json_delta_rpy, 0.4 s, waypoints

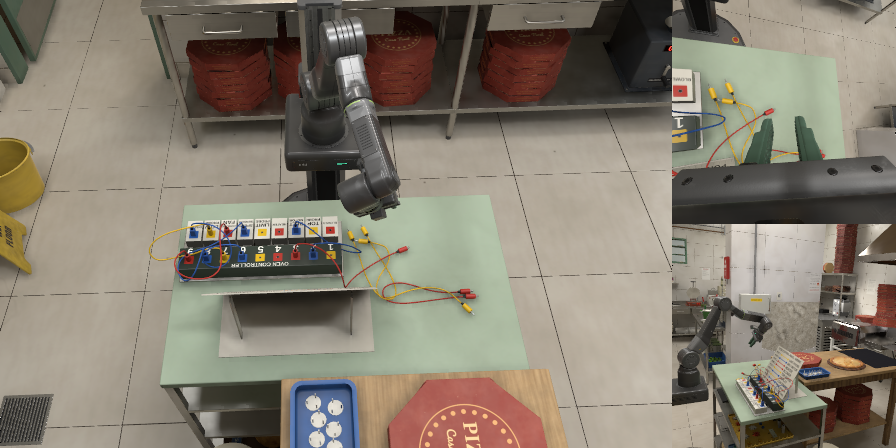R 539 161 279, -44 38 -81, -1 91 42, 25. Base. Camera 1490 17 1536, -58 1 -81, 3 100 -1

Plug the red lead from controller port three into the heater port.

{"arm": {"position": {"x": -16.6, "y": 34.7, "z": -96.4}, "rotation": {"roll": -7.9, "pitch": 17.6, "yaw": -29.1}}, "base": {"forward": 0.0, "left": -0.1, "turn_left": 0.0}}
